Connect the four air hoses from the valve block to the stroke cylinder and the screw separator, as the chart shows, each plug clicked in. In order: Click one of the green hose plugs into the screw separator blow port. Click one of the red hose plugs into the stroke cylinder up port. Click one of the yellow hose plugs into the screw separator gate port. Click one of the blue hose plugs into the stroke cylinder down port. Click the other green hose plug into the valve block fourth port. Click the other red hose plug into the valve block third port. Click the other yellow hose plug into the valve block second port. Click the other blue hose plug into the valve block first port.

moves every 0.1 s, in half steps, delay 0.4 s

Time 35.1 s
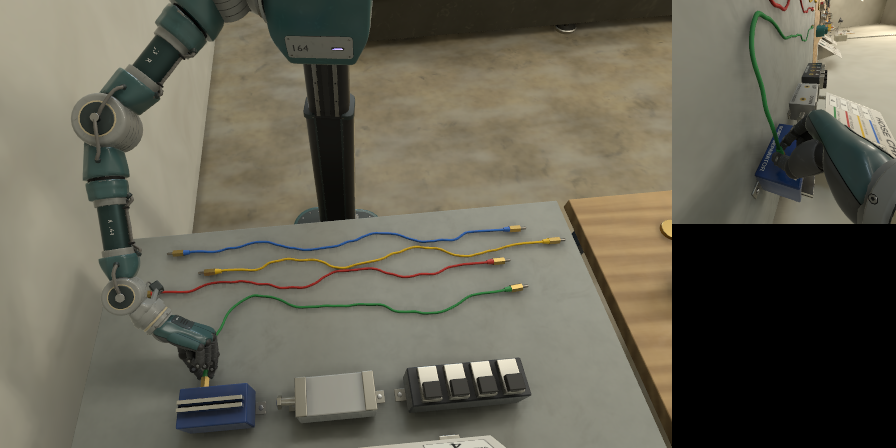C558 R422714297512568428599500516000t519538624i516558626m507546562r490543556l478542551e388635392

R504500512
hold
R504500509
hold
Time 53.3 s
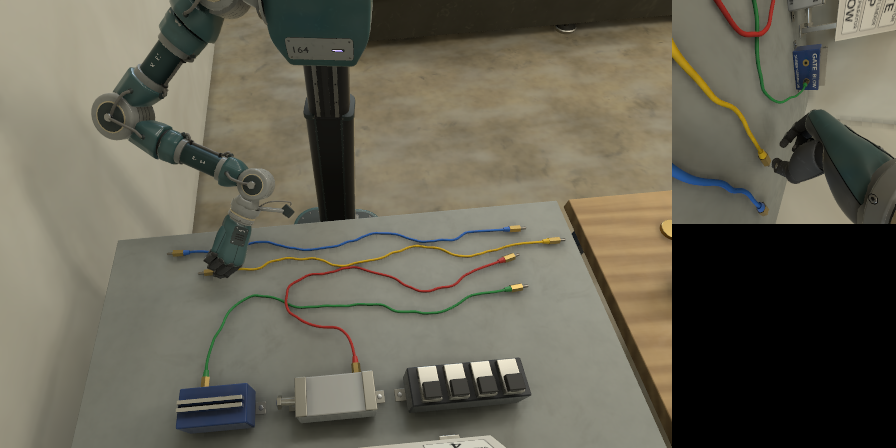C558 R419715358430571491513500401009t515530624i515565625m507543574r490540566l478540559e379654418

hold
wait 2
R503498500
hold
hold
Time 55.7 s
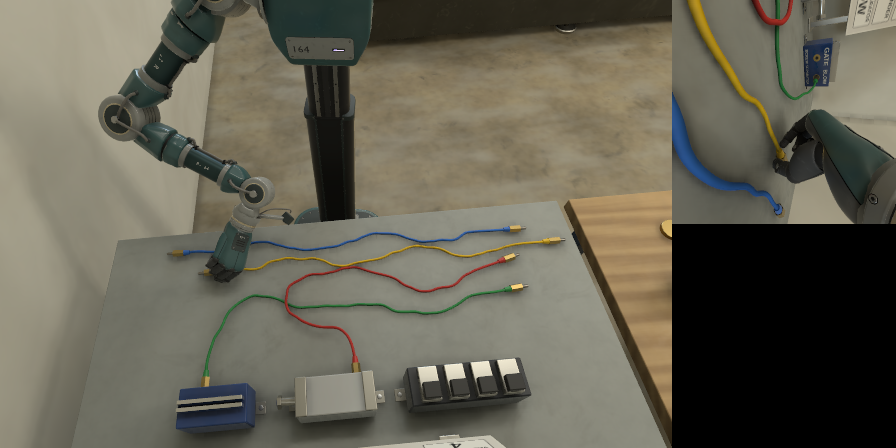C558 R418722358430571492511500401008t514531625i515564625m507543574r490540566l478540559e381656420

Rt501503499i501494499
Rt501508497i502489496m500500498r500501499l501500499
Rt502514495i503485494m500500497r500500497l501500497
Rt502514494i503483493m500500497
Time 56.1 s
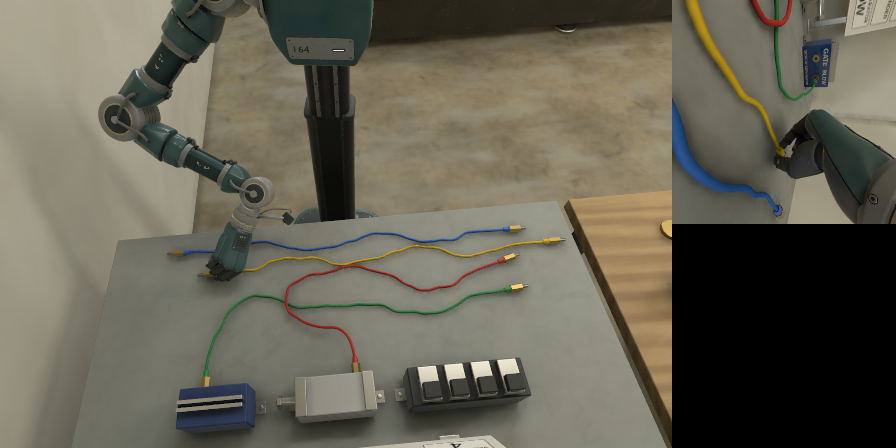C558 R418722358430571491511499401002t514536625i515562626m507543574r490540566l478540559e381656420

Rt501514495i503482494m500500497r500500497l500500498
Rm500500497r500500497l500500498
Rm500500497r500500497l500500498
Rm500500497r500500497l501501498
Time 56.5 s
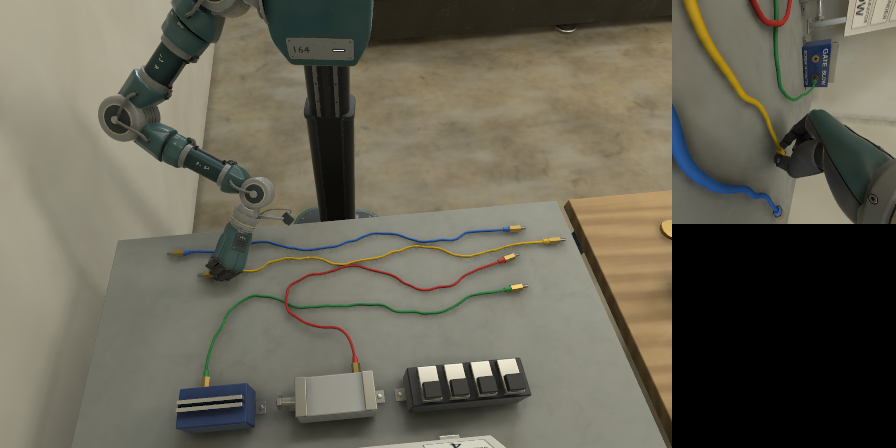C558 R418722358430571491511499401000t515538624i515560626m507543572r490540564l479540558e381656420

Rm500500497r500500497l500501498
R499500506t502518493i504477491m500500497l500501498
R499488506t502519492i504476490m500500497r499501498l500500498
R500476503501498502500t503520492i505475489m500500497l500501498
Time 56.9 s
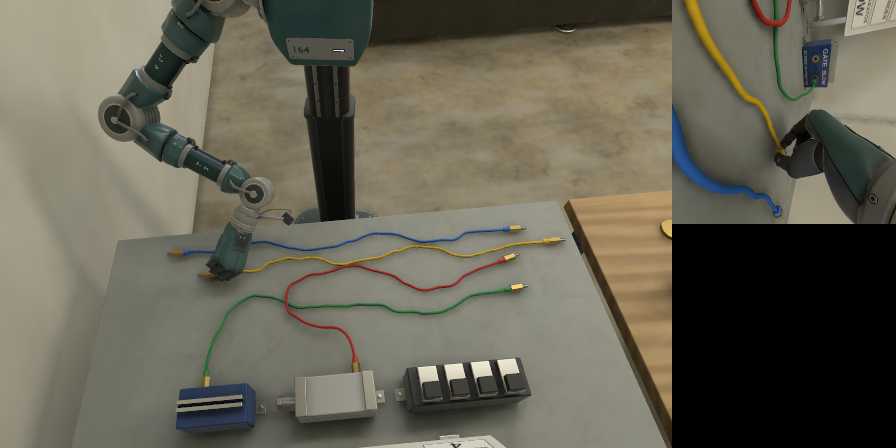C558 R418722358430571491511499401000t515538624i515560626m507544569r491540561l479540555e381656420

R504468499500492500500t502517494i501479492m500501498e485478496
R510458490500482500500t505515495i498483493r500501499
R512444479500472500500t507510497i502490496m500501499
R516444471500466500500r500502499
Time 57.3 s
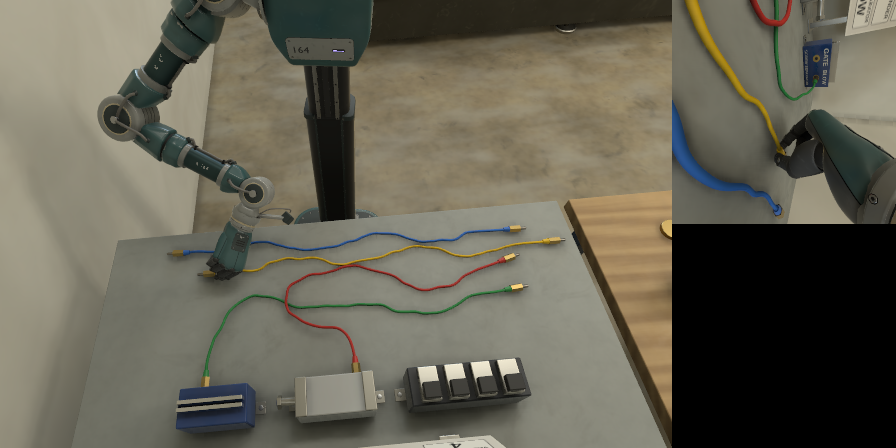C558 R418721358430571492511500401000t515538624i518559626m507544565r490540558l479541552e380656420

R516460468500462500500i501490497
R518480467500460500500t502513496i501487496
R515490469498460501500t502515495i502485495
R516496471500460500500t502517494i503483494
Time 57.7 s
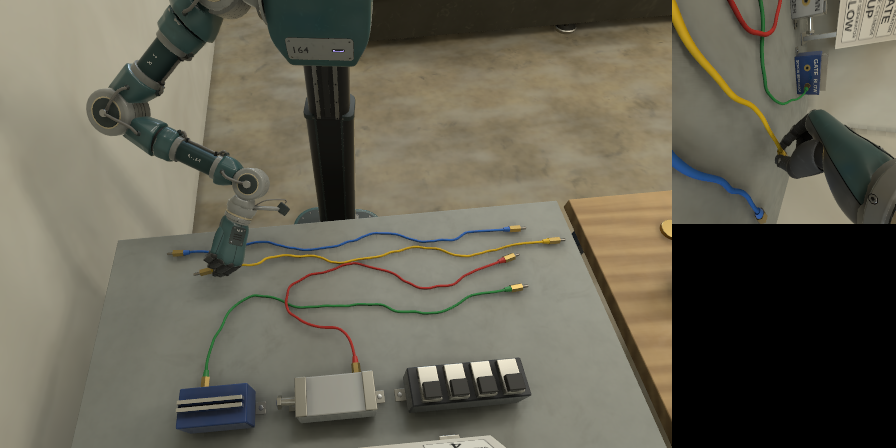C558 R419713356432571484523500403000t514537624i517558626m507545563r490541556l478542551e376651420

R516498468500460500500t502519493i503481493
R518498464499460498500t503521491i504479491e486470498
R519500461499460498500t502522491i504478491
R517500463500460500500i502478490
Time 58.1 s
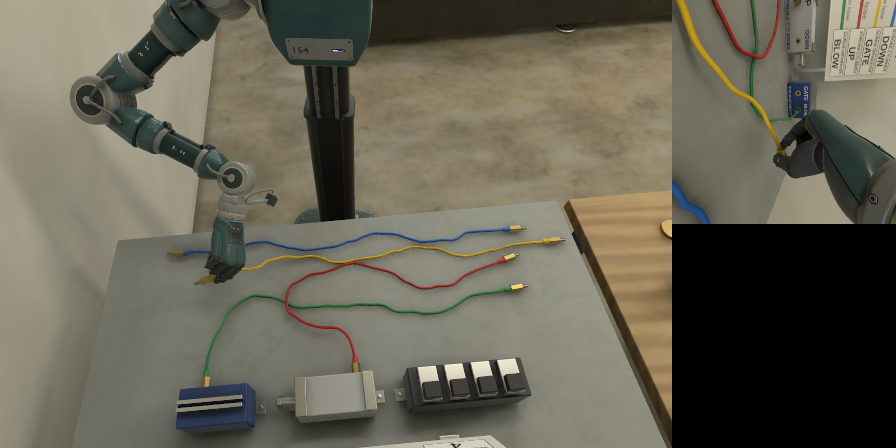C558 R423708348438571467548500412000t516537624i516559626m507545562r490543556l478542551e372644421

R517500463500458500500t504520492i497477490
R519500461499458498500t508519493
R518500460499460498500
R518498460500460500500t510519492i499477489
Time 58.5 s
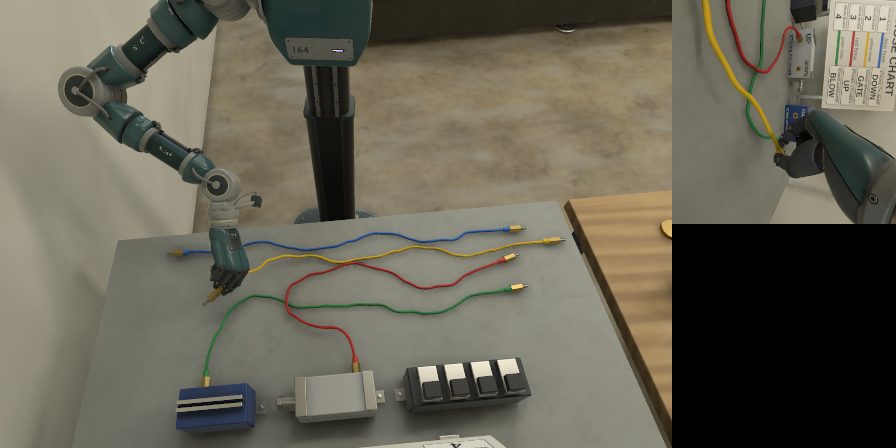C558 R426708340450571451570500429000t515539624i523558626m507545562r490543556l478542551e370639420

R517500463500460500500
R515500467500460500500t511520492i500477489
R510502470500460500500t510518493i501482492
R508502474500462500500t507521492i503480492
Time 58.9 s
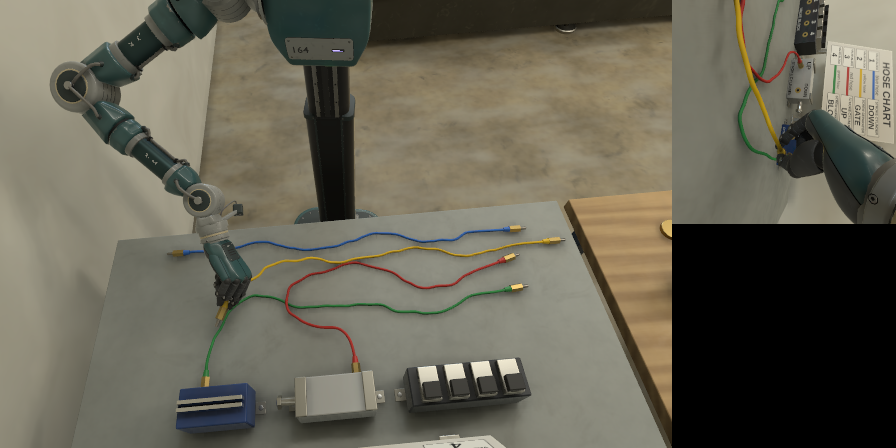C558 R430708332466571438587500451000t512540623i521557626m507545562r490543556l478542551e369635418

R508502477502468499500t502520492i503483493
R508504474502476499500t498518494i500484494
R511506464500482500500t498515495
R512512456500486500500t497511497i500490497
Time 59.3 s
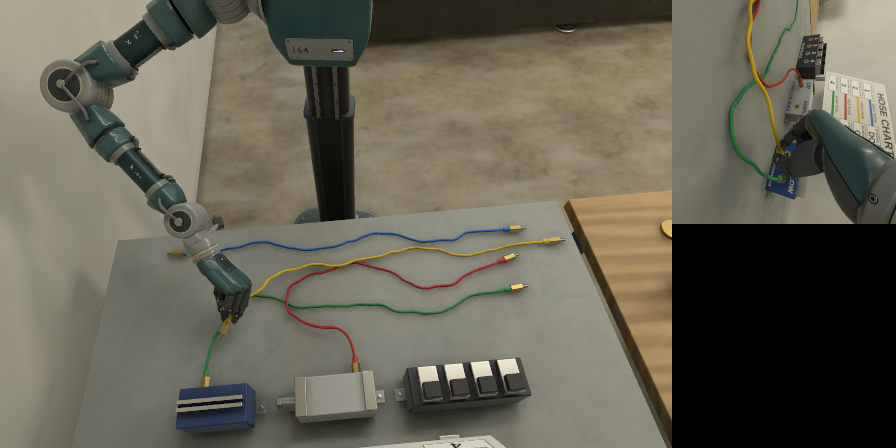C558 R433708324484571431597501477000t519537625i516557626m507545562r490543556l478542551e370629411

R512516452500486500500
R508518457500486500500
R505516464500486500500t498510496
R505510476500490500500
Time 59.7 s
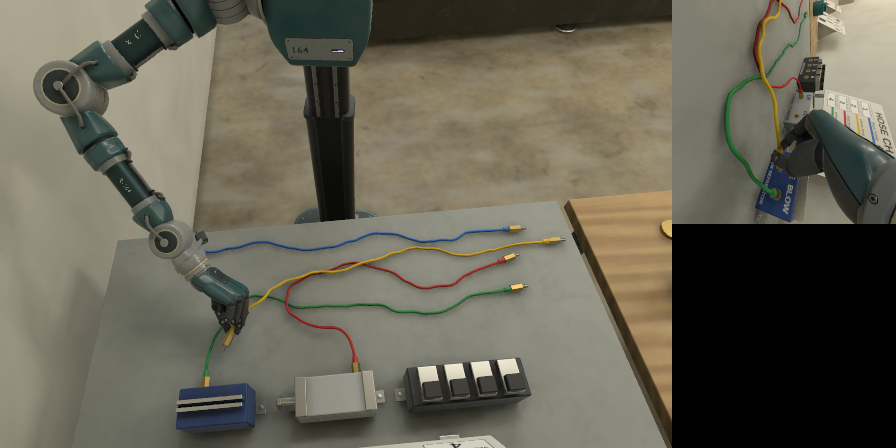C558 R435709318497571430600500496000t521537625i516558626m507545562r490543556l478542551e374624402

R503504490
hold
Rt498509497i502488496
hold
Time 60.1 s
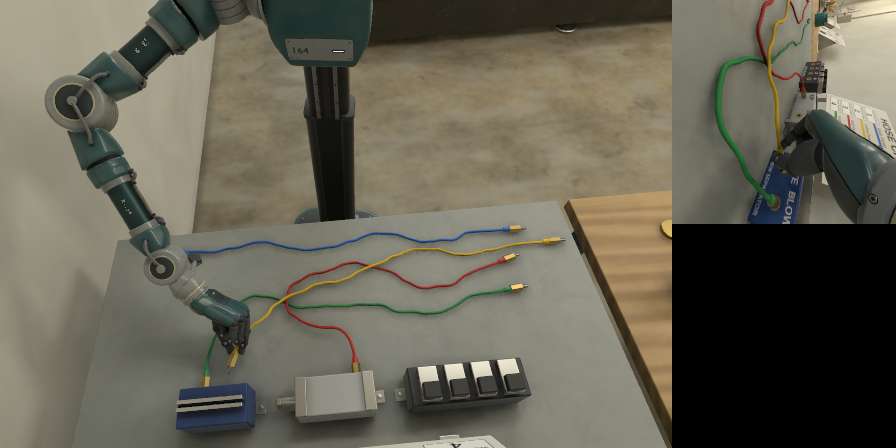C558 R437713308504571430600500506000t519538625i515559626m507545562r490543556l478542551e381626394

R503498500498498501500
R503500500498494501500
R501500502500490500500
R498500501500488500500
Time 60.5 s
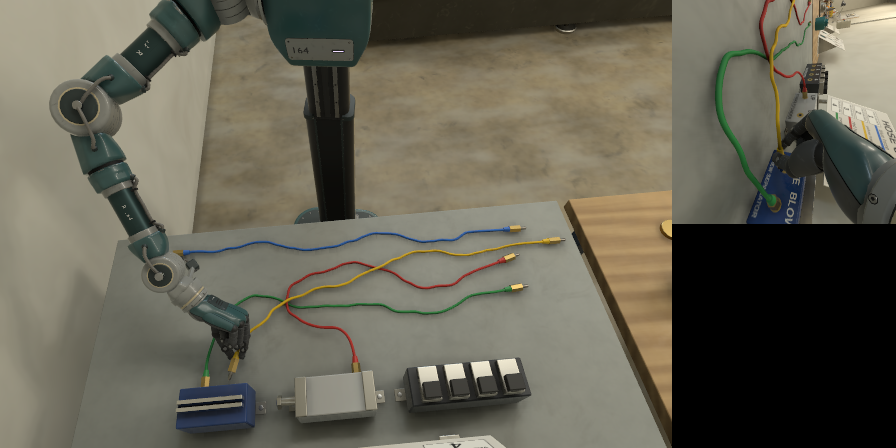C558 R437714307506571430600500508000t518538624i515559626m507545562r490543556l478542551e383626393

R498496501498486501500t497510497i502488496
R500498500497486500500
R500498500497484500500
R500500500498484501500
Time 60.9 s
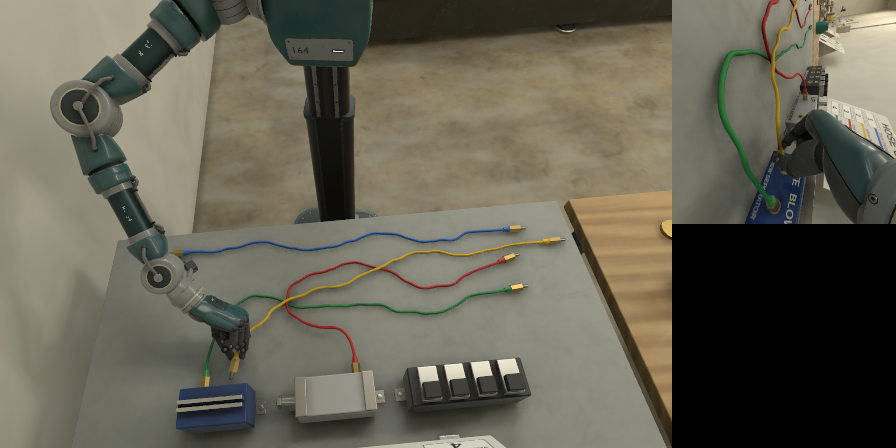C558 R437714307508571430599500511000t518537624i516559626m507545562r490543556l478542551e383627392

R500498500498486501500
R500498500500486500500
R498498501499486498500
R500498500497486500500
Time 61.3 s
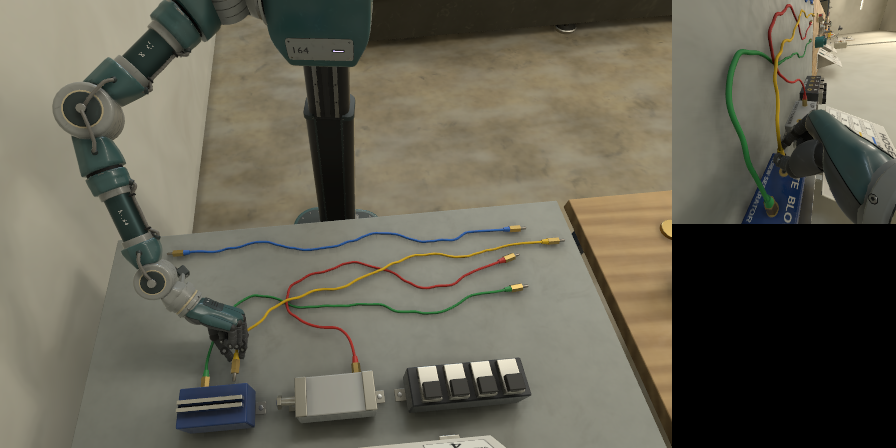C558 R436714306515570430598500521000t516537624i516559626m507545562r490543556l478542551e384627391

R501500502498490501500
R501498502500494500500
hold
hold
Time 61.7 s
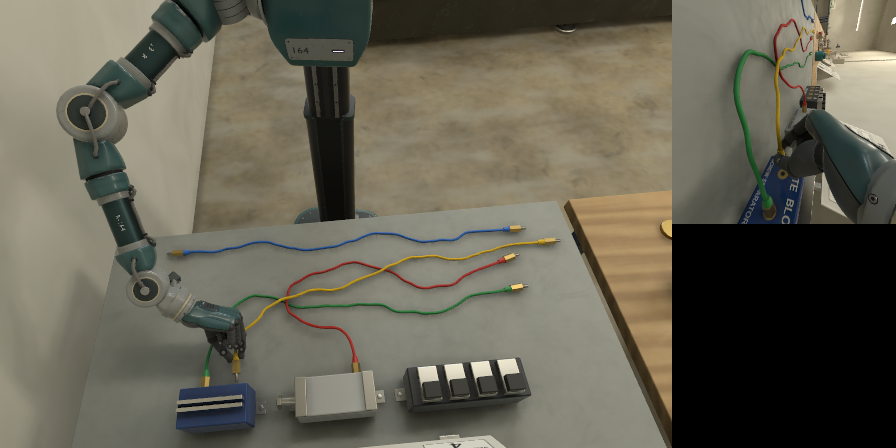C558 R436714306522569432595500531000t515537624i516559626m507545562r490543556l478542551e386627390

hold
hold
R503500500498504501500t500512496i503485495
R504500499498508501500t500513495i503485494
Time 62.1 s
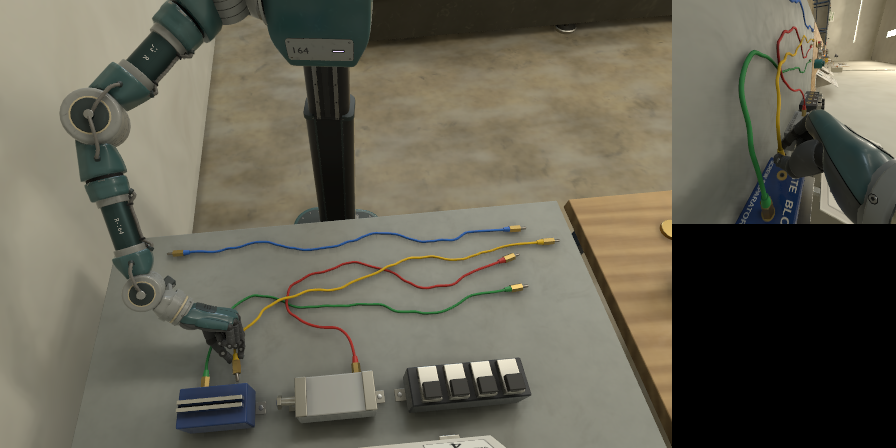C558 R436714306526569432593500536000t515537624i516559626m507545562r490543556l478542551e387628389

R504500499500510500500
R504498499500510500500
R504498499500510500500
R503498498500512500500
R503500498500510500500
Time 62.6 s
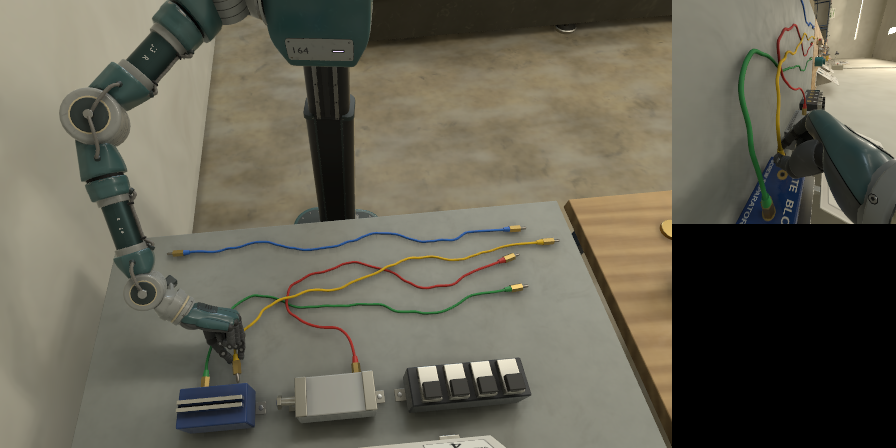C558 R436714306524569431594501533000t515537624i517559626m507545562r490543556l478542551e387628389

R504500495500506500500
R504500492
R504498489500502500500
R503498490
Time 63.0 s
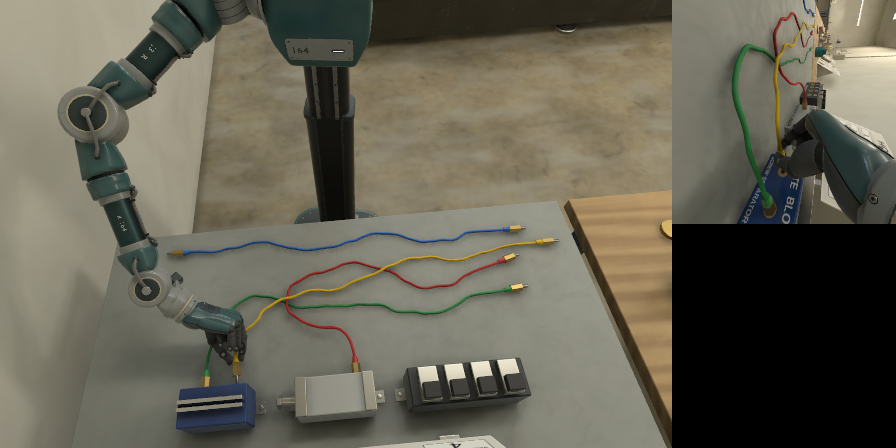C558 R436714305519569430597500526000t515537624i517558626m507545562r490543556l478542551e386628390

R503498490501504502500
R504498492501508502500
R506496491501512502500t500516495i502482493
R503496488500510500500t500518494i503479492
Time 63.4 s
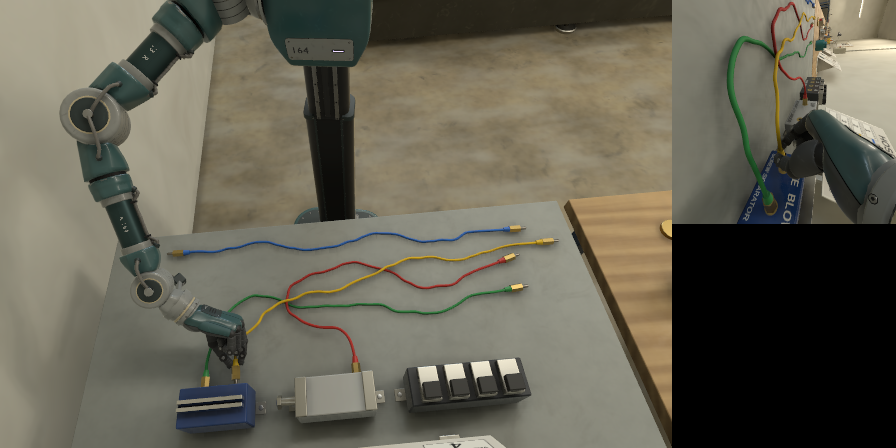C558 R437714303517569430597500523000t515537624i517558626m507545562r490543556l478542551e387628389

R504496485500506500500t500521492i504477490
R501496482500504500500t500523490i504474488
R501496482t501526488i504472486
R501494477t501527488i506471486
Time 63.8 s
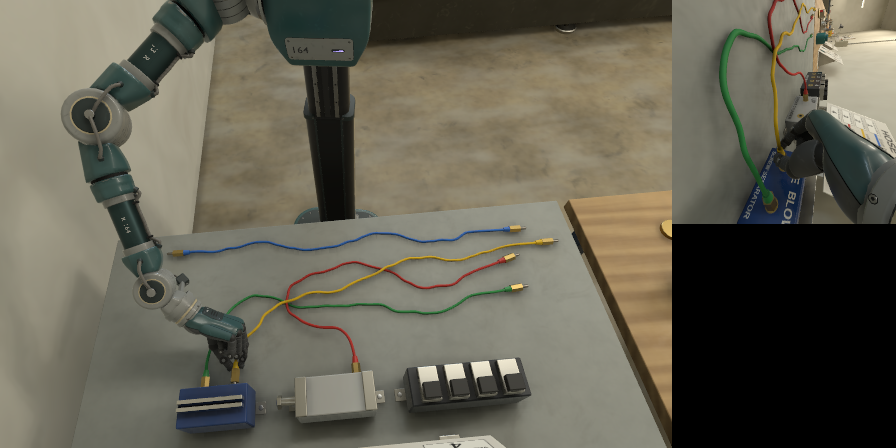C558 R437714302513570430598500518000t516538624i516559626m507545562r490543556l478542551e388628389

R501494472
R499494468
R499494468t501527487i506471486
R500496473
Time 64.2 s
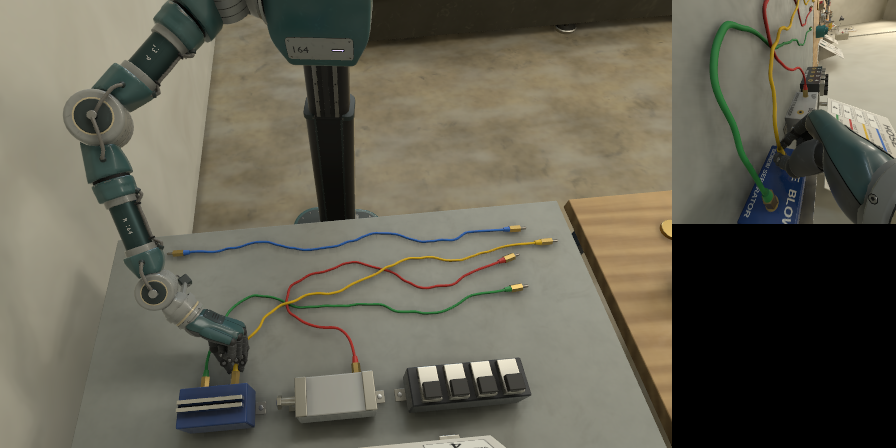C558 R437714300511571430599500515000t516538624i516559626m507545562r490543556l478542551e389628388

hold
hold
R500498487
R500498497
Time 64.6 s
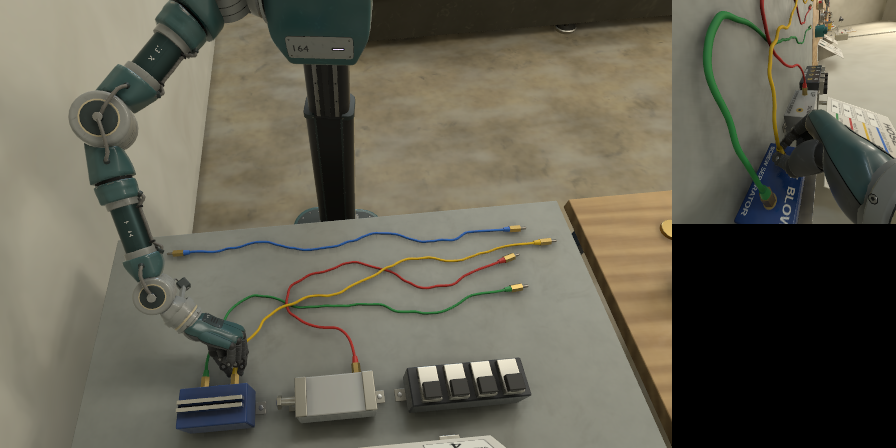C558 R437714298511571431599500516000t519538624i516558626m507545562r490543556l478542551e391629386

R502500506
R502500513
R502500513
hold
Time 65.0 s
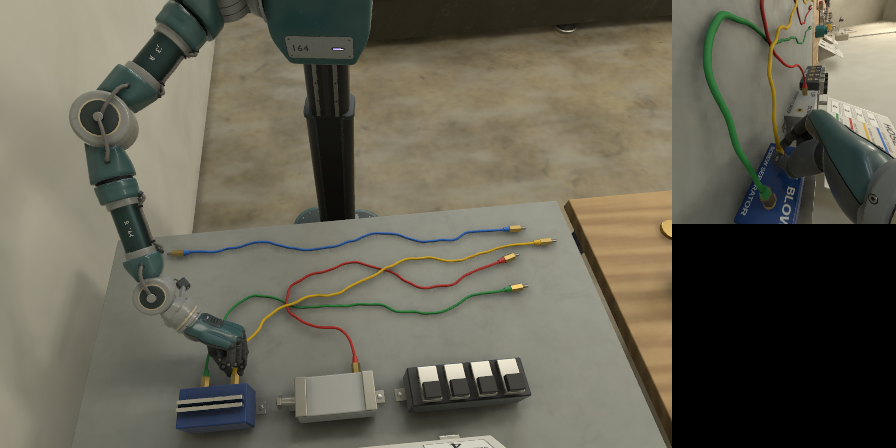C558 R437714298511571430599500516000t519538624i516558626m507545562r490543556l478542551e391629386

hold
R503500508t501521492i504478491
Rt500507498i501492498
R502500506t500499500i500501500
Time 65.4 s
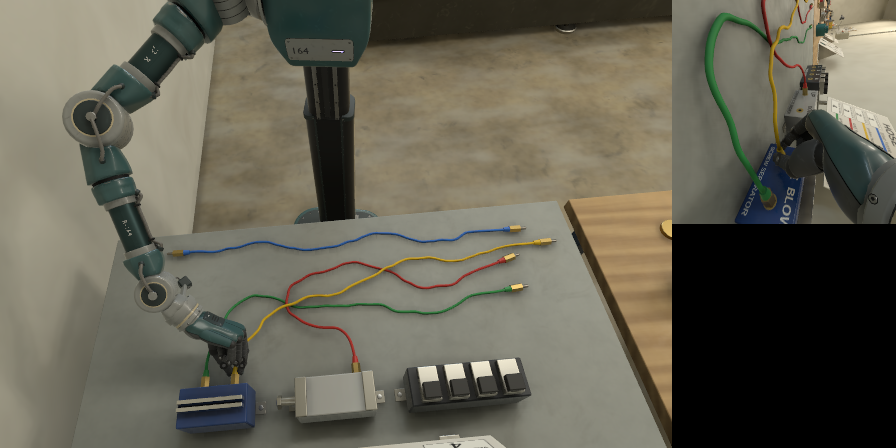C558 R437714299511570430599500515000t517538624i516558626m507545562r490543556l478542551e389628388

R502496506t500499500
R501484512t501499499i500501499
R499468523t501498500i500502500
R493462538500508500500t500494500i499505500m500500502r500499501l500499501
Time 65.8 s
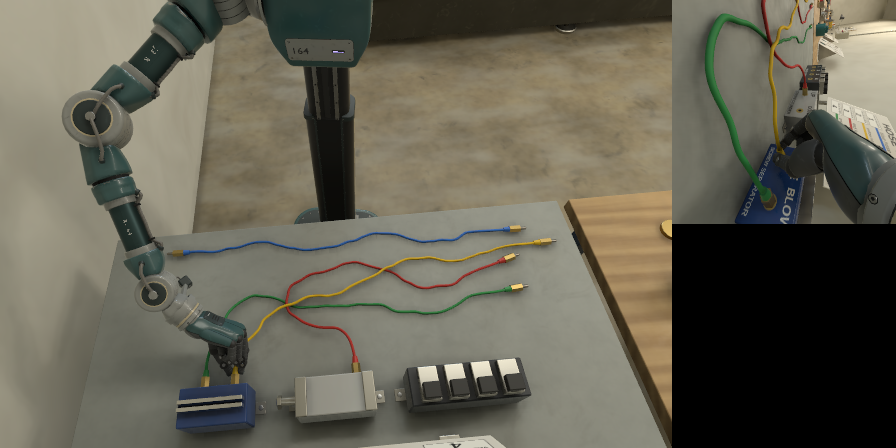C558 R437714299510570429599500515000t517537625i516559626m507545562r490543556l478542551e388628388

R488464551500518500500t498494500i499504500r500497503
R480470567500528497500m500499507r500498506l500498505
R474476579500534497500m500497506r500499504l500499504
R471484576500538497500m499499507r500500503l501498504
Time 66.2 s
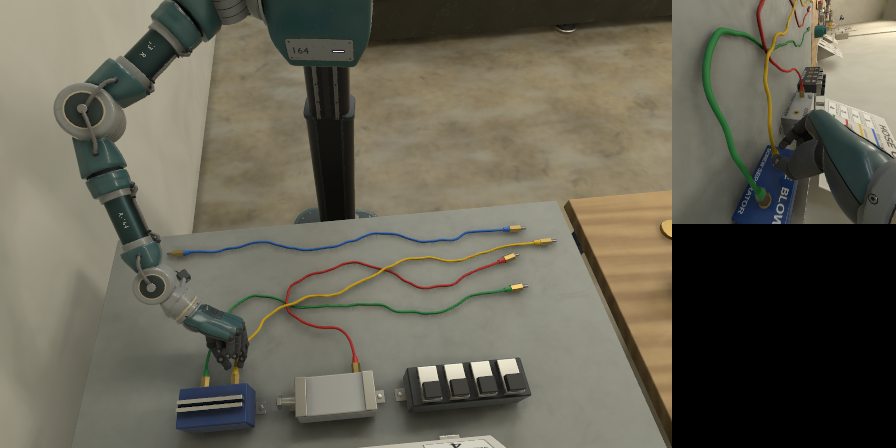C558 R437710302510570430599500514003t518535624i516561626m507545562r490543556l478542551e386626390

R475490563500540497500m499500505r500500502l501499504
R478496551502540499500i500499500r500500502
R479500545502540499500r500500502
R478500544502540499500m500500501r500500502
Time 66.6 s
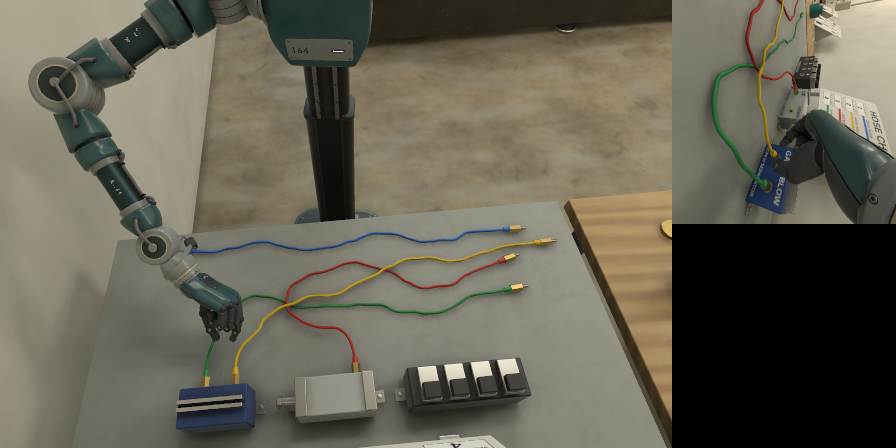C558 R431705316497570429600499494009t516530624i515565626m507543569r490540561l478540555e374621402

R474502546500540497500r500500502
R474502546499540498500r500500502l500500501
R473504547500540500500
R474502546500538500500
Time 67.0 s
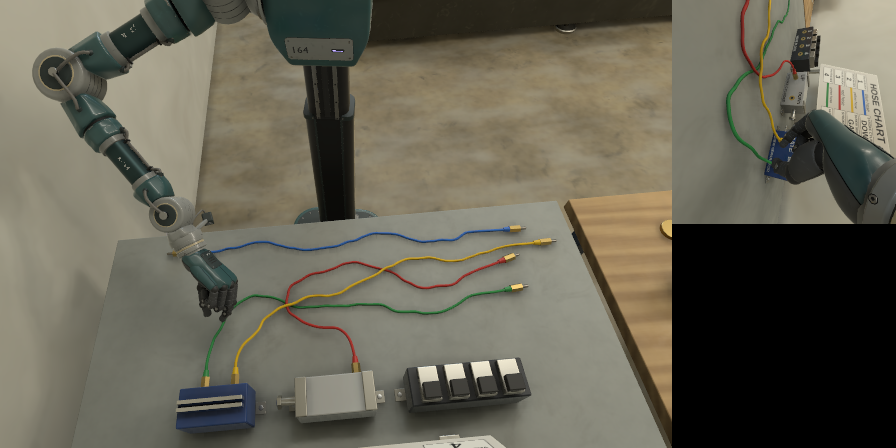C558 R426704326478571434594498466009t516530624i515564626m506543573r490540564l479539559e367627416

R474502546502538499500
R474502546502540499500
R473502547501540502500
R473502547501540502500
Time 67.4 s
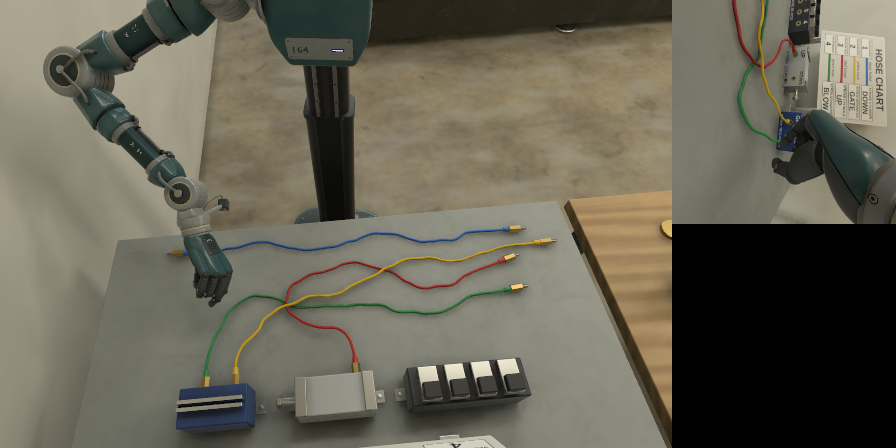C558 R419705336461572442581497442009t516530624i515564626m506543574r490540566l479539560e365632426

R473504547501540502500e500506507
R473504545501540502500
R474504542502540503500
R477506539504540502500
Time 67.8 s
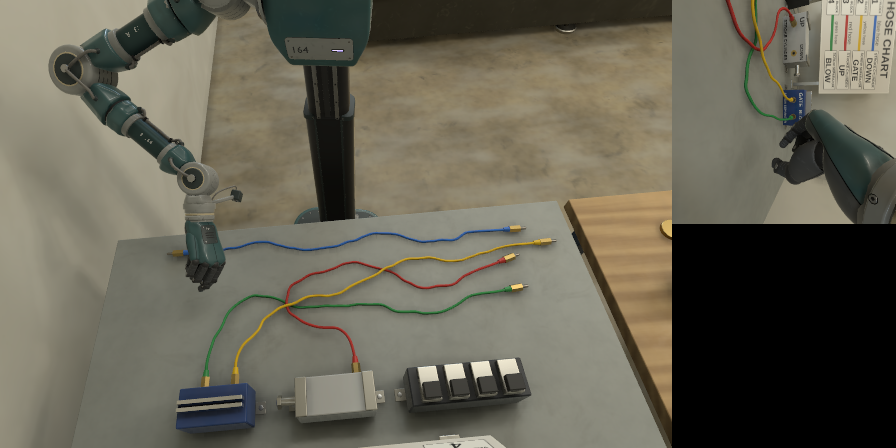C558 R413705346448573455562497422009t516530624i515564626m506543574r490540566l479539560e364635431

R480506537503540500500
R482508533501538502500
R481510531501534502500
R477522539501526502500
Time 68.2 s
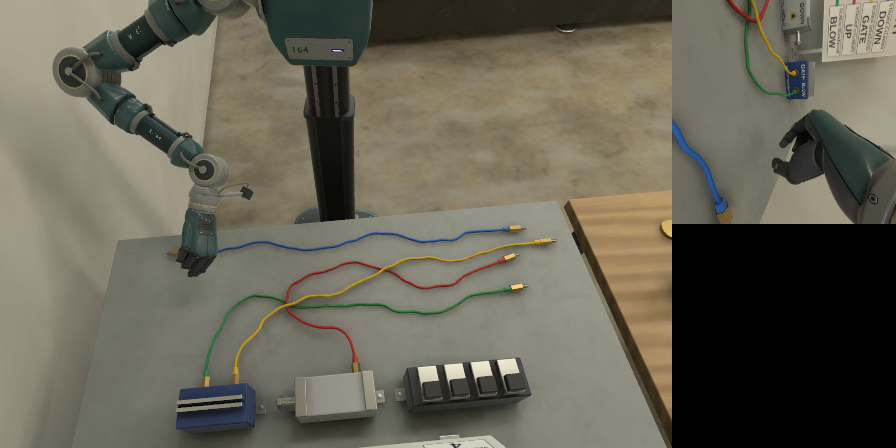C558 R406706355437573472538498408009t516530624i515564626m506543574r490540566l479539560e365637432

R471530549501516502500
R473532545501510502500
R481530534501506502500
R491522522501504502500
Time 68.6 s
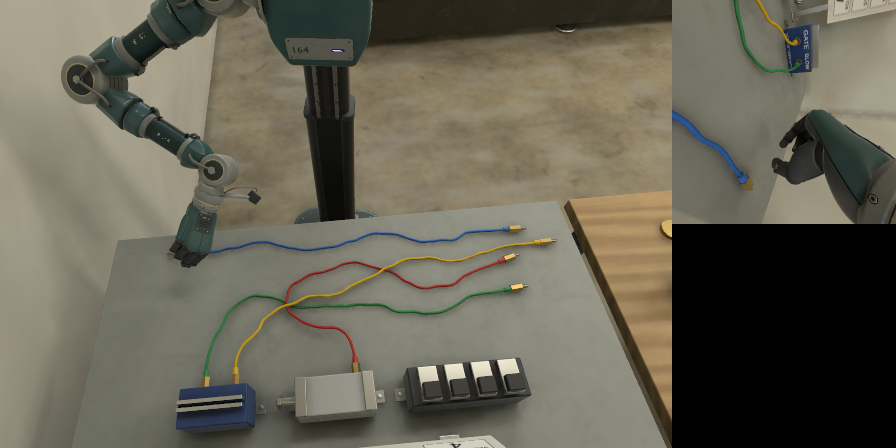C558 R402709362432573490514499401009t516530624i515564626m506543574r490540566l479539560e366641432

R495514514
R499504506500502500500
hold
hold
